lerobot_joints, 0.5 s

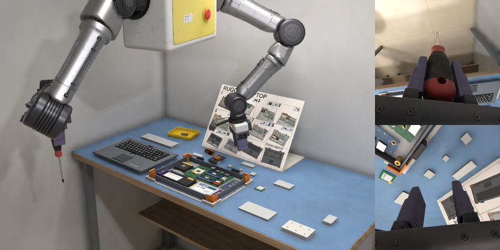R joints -66 28 -22 112 -14 -53 2, -135 -267 125, -11 -10 -99, 67 -74 0, 42. L joints 1 46 -38 122 35 -91 106, 301 260 245, 0 0 -100, 84 -54 0, 31. Torso joints 655. Base. Camera -839 1282 829, 49 -80 -34, -86 -52 -1
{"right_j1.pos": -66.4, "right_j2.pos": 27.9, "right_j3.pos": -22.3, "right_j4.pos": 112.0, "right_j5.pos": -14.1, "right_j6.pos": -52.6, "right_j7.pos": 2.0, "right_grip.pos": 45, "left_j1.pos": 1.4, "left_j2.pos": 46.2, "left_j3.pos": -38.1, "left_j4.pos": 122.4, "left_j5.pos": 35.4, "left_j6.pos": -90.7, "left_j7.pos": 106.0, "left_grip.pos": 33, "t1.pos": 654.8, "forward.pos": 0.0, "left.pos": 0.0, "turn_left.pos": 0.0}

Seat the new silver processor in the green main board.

{"right_j1.pos": -54.2, "right_j2.pos": 27.5, "right_j3.pos": -49.9, "right_j4.pos": 88.2, "right_j5.pos": -39.4, "right_j6.pos": -50.4, "right_j7.pos": 9.3, "right_grip.pos": 45, "left_j1.pos": 1.3, "left_j2.pos": 46.2, "left_j3.pos": -38.1, "left_j4.pos": 122.4, "left_j5.pos": 35.4, "left_j6.pos": -90.7, "left_j7.pos": 106.0, "left_grip.pos": 24, "t1.pos": 654.8, "forward.pos": 0.1, "left.pos": 0.0, "turn_left.pos": 0.0}
